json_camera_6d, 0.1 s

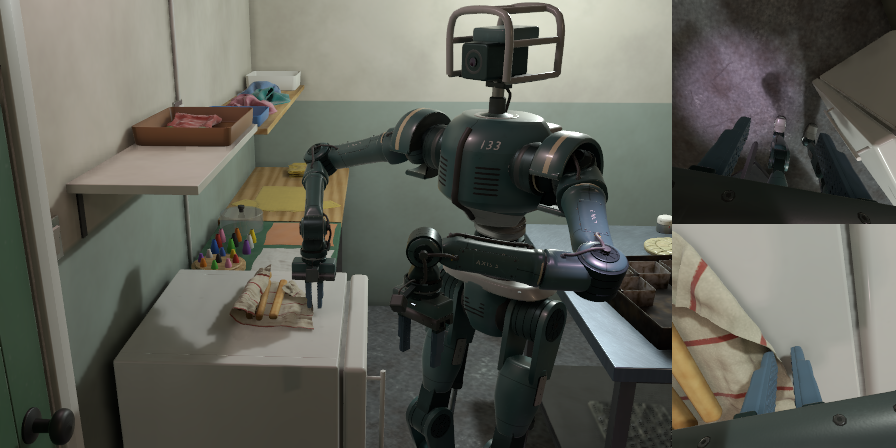R -56 208 1733, 1 95 31, 100 2 -9, 16. L 157 239 1227, 0 95 32, -65 -24 72, 67. Base. Camera 773, 0 -95 -32
{"right": {"position": [-0.056, 0.208, 1.733], "rotation": [0.095, -0.308, 0.947, 0.995, 0.024, -0.092], "gripper": 0.016}, "left": {"position": [0.157, 0.239, 1.227], "rotation": [-0.762, 0.208, -0.613, -0.647, -0.242, 0.723], "gripper": 0.067}, "base": [0.000, 0.000, 0.000]}

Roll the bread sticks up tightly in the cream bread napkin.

{"right": {"position": [-0.053, 0.208, 1.732], "rotation": [0.094, -0.309, 0.947, 0.996, 0.023, -0.091], "gripper": 0.019}, "left": {"position": [0.157, 0.239, 1.227], "rotation": [-0.762, 0.208, -0.613, -0.647, -0.242, 0.723], "gripper": 0.067}, "base": [0.000, 0.000, 0.000]}
